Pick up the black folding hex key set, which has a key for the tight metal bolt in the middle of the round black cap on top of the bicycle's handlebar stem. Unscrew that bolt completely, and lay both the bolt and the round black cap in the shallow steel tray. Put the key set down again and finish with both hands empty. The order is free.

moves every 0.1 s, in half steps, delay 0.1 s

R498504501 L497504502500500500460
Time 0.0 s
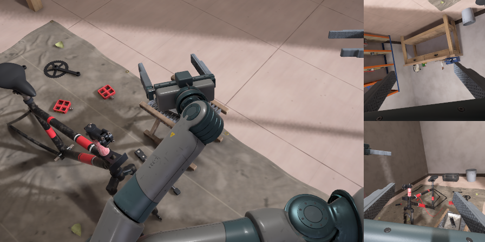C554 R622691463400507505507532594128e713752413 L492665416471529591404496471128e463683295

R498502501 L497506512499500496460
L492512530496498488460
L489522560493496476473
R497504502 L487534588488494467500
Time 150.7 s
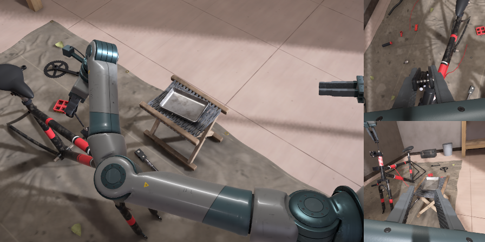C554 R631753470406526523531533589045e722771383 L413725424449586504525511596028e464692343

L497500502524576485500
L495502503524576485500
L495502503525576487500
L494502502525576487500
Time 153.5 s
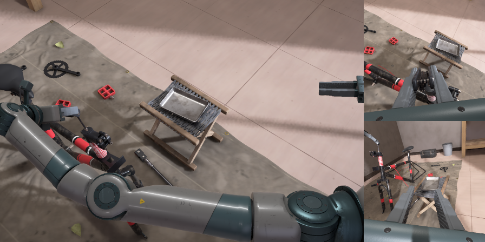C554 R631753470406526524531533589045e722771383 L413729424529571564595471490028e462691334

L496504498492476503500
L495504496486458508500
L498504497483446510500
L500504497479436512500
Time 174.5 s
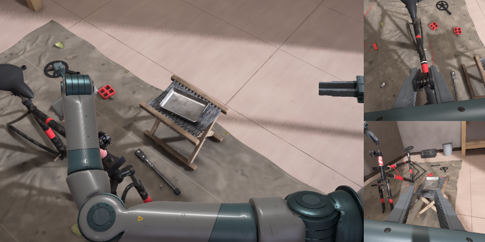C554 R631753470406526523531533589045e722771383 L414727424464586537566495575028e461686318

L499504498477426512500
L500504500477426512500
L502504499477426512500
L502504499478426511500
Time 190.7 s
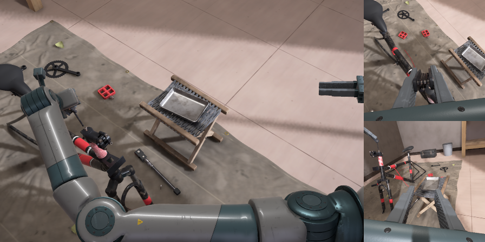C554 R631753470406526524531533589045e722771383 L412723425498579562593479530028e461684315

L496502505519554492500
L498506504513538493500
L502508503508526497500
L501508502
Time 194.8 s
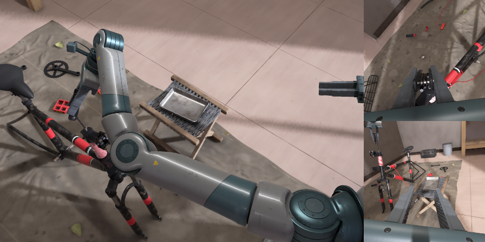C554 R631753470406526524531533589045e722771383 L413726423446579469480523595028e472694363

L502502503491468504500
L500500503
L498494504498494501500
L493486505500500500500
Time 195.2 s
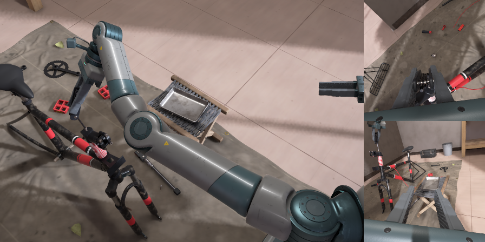C554 R631753470406526524531533589045e722771383 L414726424451575456463527589028e479691377

L493486505503514498500
L493492505508530494500
L493498500514550492500
L493502500517564490500e432506364
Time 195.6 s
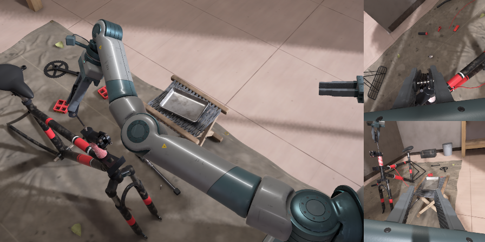C554 R631753470406526524531533589045e722771383 L413724425448577462471526592028e478691375

L494500499521572488500
L496500501520574486500
L498500501521574485500
L498500504521576485500
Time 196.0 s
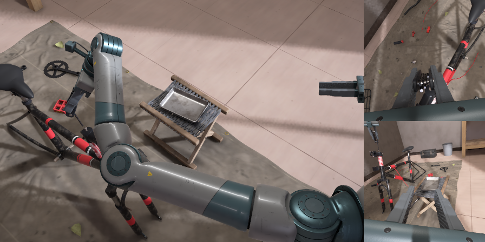C554 R631753470406526523531533589045e722771383 L412723424443582492509516598028e467692353

L497500502522576486500
L495500503524576485500
L495502503524576485500
L496502505524576485500
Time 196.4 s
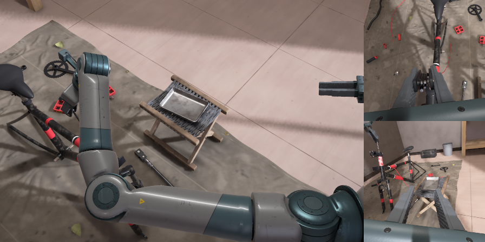C554 R631753470406526523531533589045e722771383 L412723424453585523549503587028e462689332

L498502504525576487500
L498502504525576487500
L495502503525574487500
L493502505525574487500
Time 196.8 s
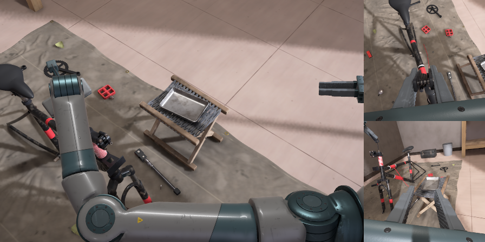C554 R631753470406526523531533589045e722771383 L412723425475583549580489559028e461684317

L493500505525574487500
L492500503525572487500
L493500505523566488500
L496504505520556490500
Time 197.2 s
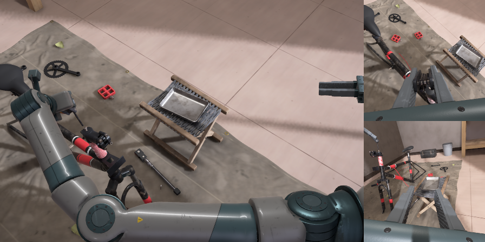C554 R631753470406526524531533589045e722771383 L411723425505577564595476521028e461685317

L501506504515540494500
L502508503508524497500
hold
hold
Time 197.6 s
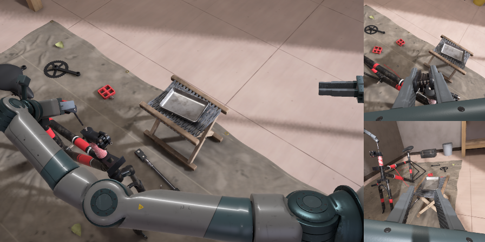C554 R631753470406526523531533589045e722771383 L411723425523571567596472498028e461689329

L498506501500502500500
hold
hold
hold
L498508501503508498500
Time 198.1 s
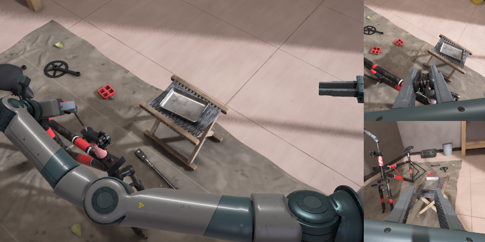C554 R631753470406526524531533589045e722771383 L412723426524571567596472496028e462689330

L500514500505514497500
L503518500
L503518500
L502516499
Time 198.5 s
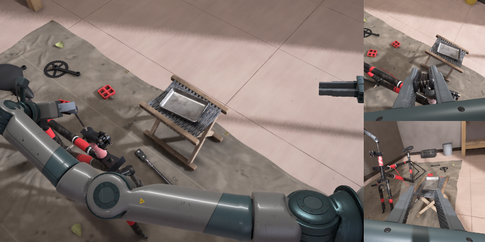C554 R631753470406526524531533589045e722771383 L412724425528569567595470490028e462690334

L502512499
L500514500
L500512500
L500510500
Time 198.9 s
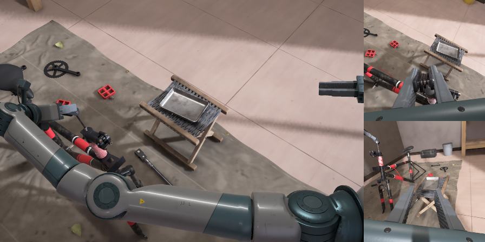C554 R631753470406526523531533589045e722771383 L413726425529569567595471490028e462690333

hold
hold
hold
L496506501496490501500
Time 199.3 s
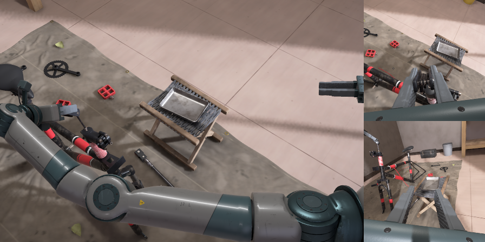C554 R631753470406526524531533589045e722771383 L413727425528569567595471490028e462691332

L494506499491478504500
L496504498486460508500
L498504497481446511500
L498504497479436512500
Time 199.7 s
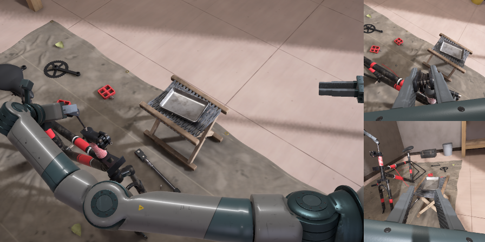C554 R631753470406526523531533589045e722771383 L413727425521572566596472500028e461689326

L499506496478430514500
L499506496478430514500
L500506497478430514500
L499506498478430514500
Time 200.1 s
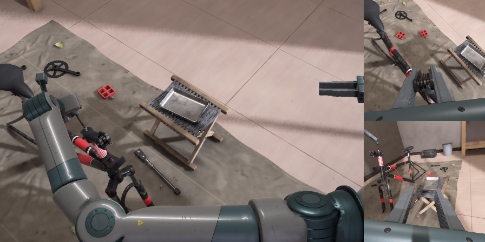C554 R631753470406526524531533589045e722771383 L413727424492580560590481538028e461683313

L499506498478428511500
L497506500478426511500
L497506500478426511500e501540588
L497506500478426511500
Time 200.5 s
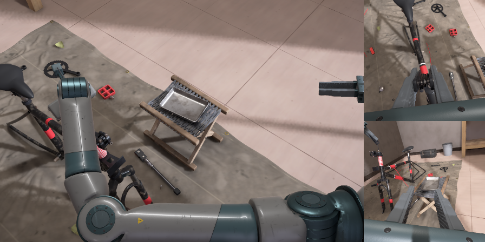C554 R631753470406526523531533589045e722771383 L413726424466584541570494571028e461685317

L499504498477426512500
L499504498477426512500
L500504497477426512500
L502504499479426512500e534516633
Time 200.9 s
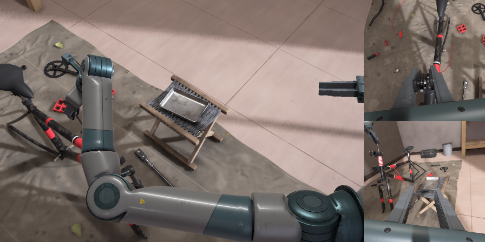C554 R631753470406526524531533589045e722771383 L413726424449585513536507593028e463692335

L502504499479426512500
L503504500479426512500
L503504500478426511500
L504504502483436510500
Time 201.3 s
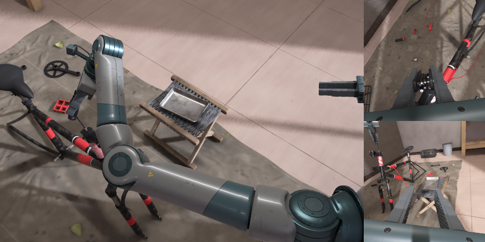C554 R631753470406526524531533589045e722771383 L413726424444581481496519598028e469695357

L504504502486448508500e557476604
L504502502492468506500
L501500502495482503500
L498494504
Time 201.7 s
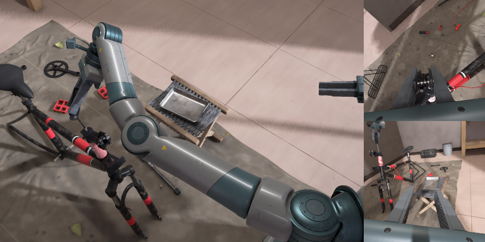C554 R631753470406526524531533589045e722771383 L414726424450576458465527590028e478692376

L493486505500500500500
L493486505503514498500
L493490505508532494500
L493498500514550492500
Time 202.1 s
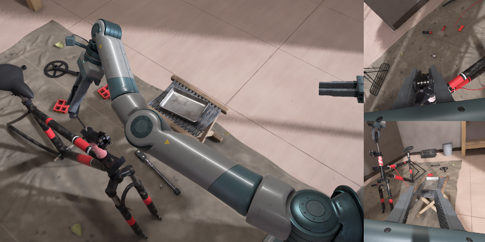C554 R631753470406526524531533589045e722771383 L413724424450575457464527589028e480690377

L493500500517562490500e434508370
L494500499521570488500
L496500501520574486500
L497500502521576485500
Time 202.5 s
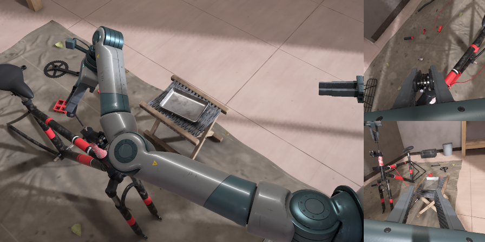C554 R631753470406526523531533589045e722771383 L412723424443580480493520598028e470692359

L497500502522576486500
L495500503522576486500
L497500502522576486500
L496502505524576485500
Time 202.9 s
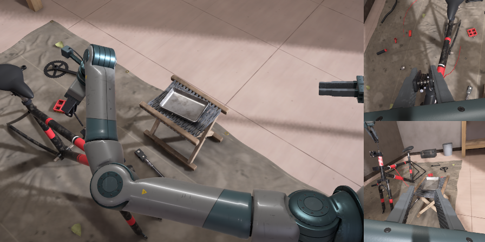C554 R631753470406526523531533589045e722771383 L412723424448584512535508594028e463691337

L498502504524576485500
L496502505524576485500
L495500503525576487500
L495500503525574487500
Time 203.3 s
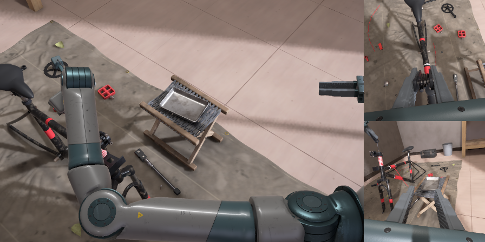C554 R631753470406526523531533589045e722771383 L412723425466585541570494571028e461686320

L493500505527574486500
L493500505527574486500
L493502505525572487500
L493502505522564489500
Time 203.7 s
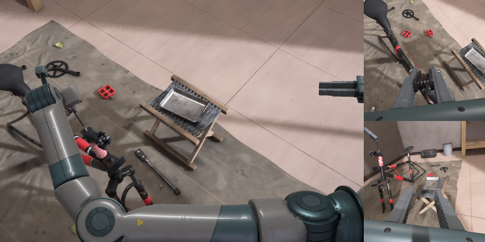C554 R631753470406526524531533589045e722771383 L412723425494580560591480536028e461684315

L496504505519554492500
L500504503514540495500
L502508503509526496500
hold
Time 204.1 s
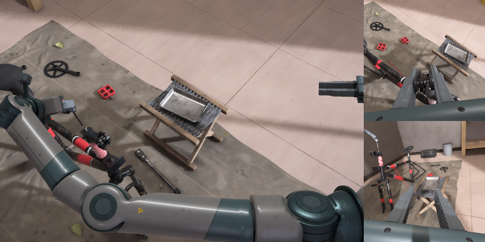C554 R631753470406526524531533589045e722771383 L411723426519572567596472502028e461689327

hold
L498506501
hold
hold
L498508501502508499500
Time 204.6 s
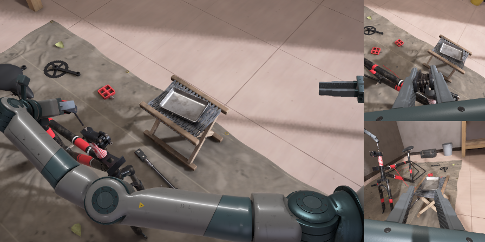C554 R631753470406526524531533589045e722771383 L411723426524570567596471496028e462690331

L500514500503514498500
L503516500503514498500
L503518500
L502516499
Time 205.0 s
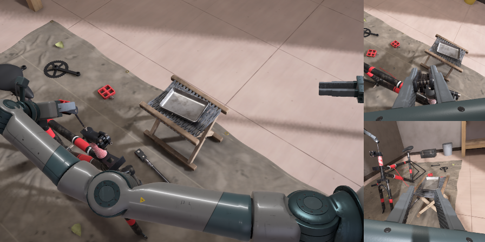C554 R631753470406526524531533589045e722771383 L412724426529569566595470490028e462690335

L500514500
L500514500
L500512500
hold
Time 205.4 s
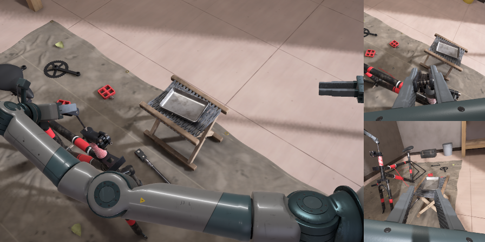C554 R631753470406526524531533589045e722771383 L412726425529569566595471489028e462691335

hold
L498506501
hold
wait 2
L496504501496490501500e496488461
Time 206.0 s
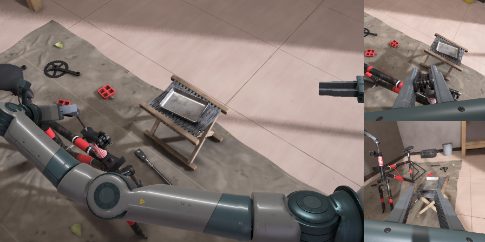C554 R631753470406526524531533589045e722771383 L413727425529569566595471489028e462691334

L494504499491476504500
L495504496486458508500
L497504495483444510500
L498504497480436514500
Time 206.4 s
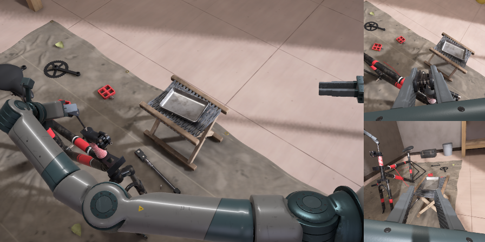C554 R631753470406526524531533589045e722771383 L412727425518573566596472504028e461689327

L499506496479432515500
L500506497479430515500
L499506496478430514500
L498506497479428512500
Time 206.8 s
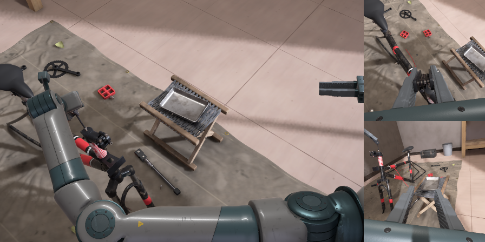C554 R631753470406526524531533589045e722771383 L413726425488581558589483542028e461683313

L498506497478428511500
L496506498479426512500
L497506500478426514500
L497506500478426514500
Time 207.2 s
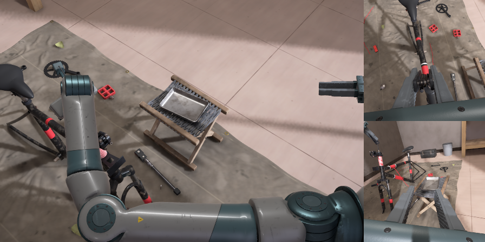C554 R631753470406526523531533589045e722771383 L413726424463584538566495575028e461686317

L499504498478426514500
L499504498479426512500
L500504497479424512500
L500504497479424512500
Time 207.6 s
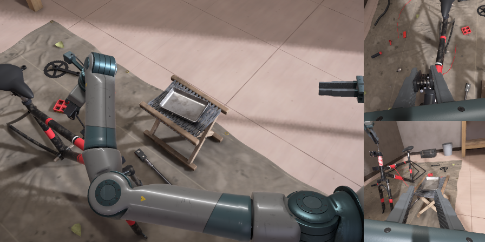C554 R631753470406526524531533589045e722771383 L413726424447584510532509594028e462692335

L500504497479424512500
L502504499479426512500e551498643
L503504500479428512500
L506504501481436511500e559472627
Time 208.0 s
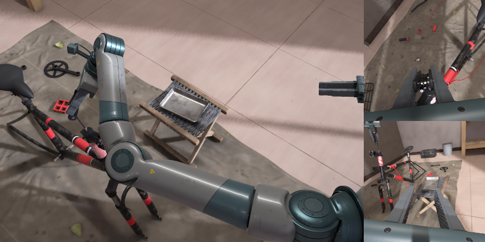C554 R631753470406526524531533589045e722771383 L413726424444579477490521597028e469695357

L504504502484448509500
L503502500492466506500
L498500501
L497494502
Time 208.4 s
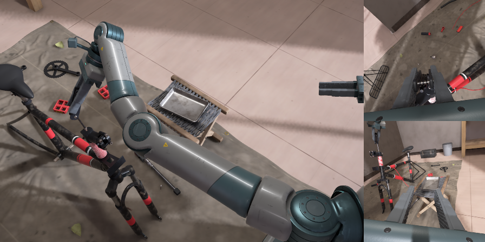C554 R631753470406526524531533589045e722771383 L414726424449574456463527589028e479692376

L493486505500500500500
L493486505503514498500
L493490505507532495500
L491498501514550492500
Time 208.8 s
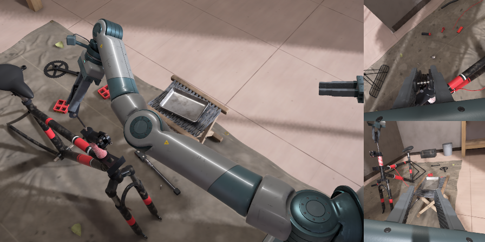C554 R631753470406526524531533589045e722771383 L413723424448575458465527590028e479690377

L493500500517562490500
L494500499521570488500e436498359
L496498501521574488500
L497500502521574485500
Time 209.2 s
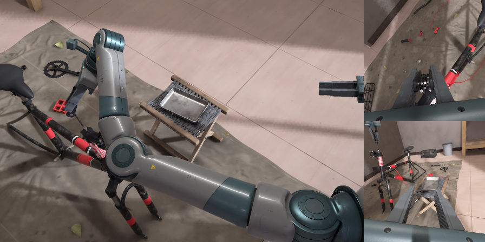C554 R631753470406526523531533589045e722771383 L412723424442580484498519598028e470693359

L497500502521574485500
L497500502522574486500
L495500503522576486500
L495500503522576486500
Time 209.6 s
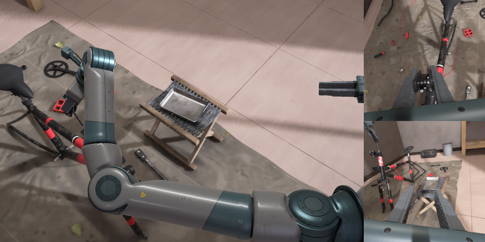C554 R631753470406526523531533589045e722771383 L412722424448584516539507592028e463690337

L496502505524576485500
L498502504524576485500
L497502502525574487500
L495500503525574487500
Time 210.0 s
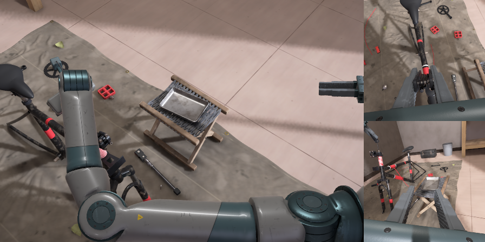C554 R631753470406526523531533589045e722771383 L412723425468584544573493568028e461685319

L493500505525574487500
L492500506527574486500
L493502505525572487500
L493502505523564488500
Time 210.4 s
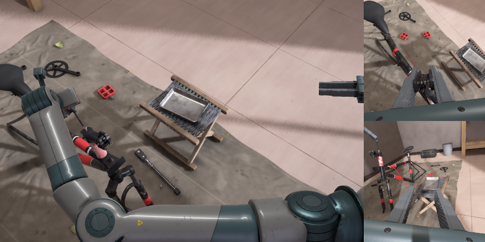C554 R631753470406526524531533589045e722771383 L411722425497578562593479532028e461683314

L495502503519554492500
L498504504514538495500
L502506503508524497500
L501508502504512499500
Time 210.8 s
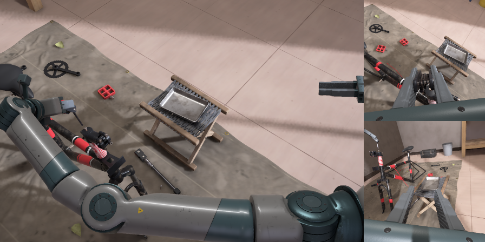C554 R631753470406526524531533589045e722771383 L411722426519571568596472502028e461688325

hold
hold
hold
hold
L500508503502508496500
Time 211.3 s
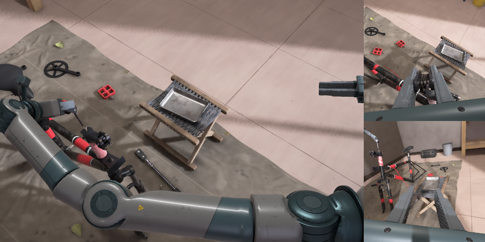C554 R631753470406526524531533589045e722771383 L411723426522570568596472498028e461689328

L502514503504516495500
L504518502504518495500
L503518500
L502516499
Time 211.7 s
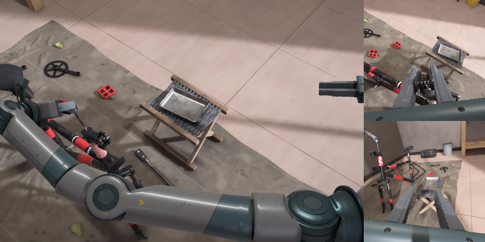C554 R631753470406526524531533589045e722771383 L412724426528568568595470491028e462690334

L502514499
L502514499
L500512500
L500510500
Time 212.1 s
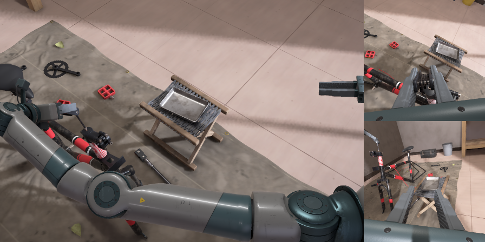C554 R631753470406526523531533589045e722771383 L412726425529568567595470489028e462690334

hold
hold
hold
hold
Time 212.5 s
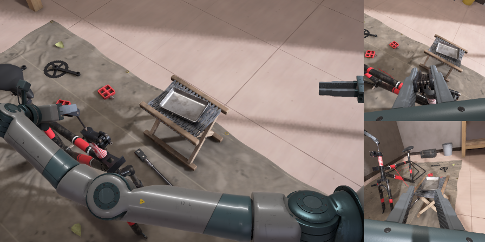C554 R631753470406526524531533589045e722771383 L413726425529568567595470489028e462691333

L496506501497488502500
L494506499492476506500
L495506496486458508500
L497504495483446510500
L499506496479436512500
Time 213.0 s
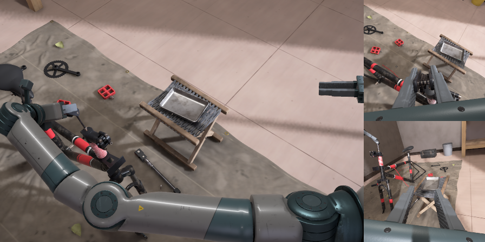C554 R631753470406526523531533589045e722771383 L412726425521571567596472500028e461689325

L499506496478432514500
L500506497478430514500
L500506497478430514500
L499506498477428512500
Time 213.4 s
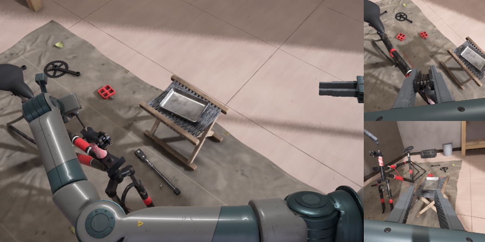C554 R631753470406526524531533589045e722771383 L413726425491579561591481538028e461682312

L499506498477428512500
L496506498478426511500
L496506498479426512500e501536583
L496506498479426512500
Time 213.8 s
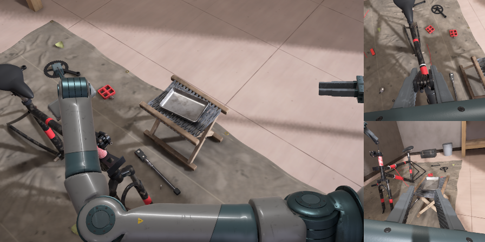C554 R631753470406526523531533589045e722771383 L413726424465584542570494571028e461685317

L499504498478426514500
L499504498477426512500e520534631
L500504497477424512500
L500504497478424511500
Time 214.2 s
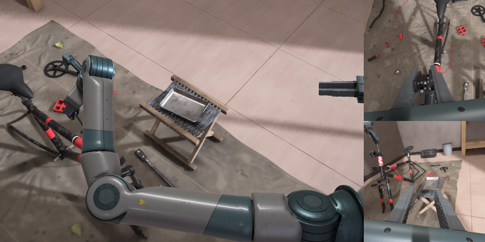C554 R631753470406526524531533589045e722771383 L413726424448584514536507593028e462692335

L502504499479424512500
L502504499479426512500
L504504499479428512500
L506504501481436511500e561478626
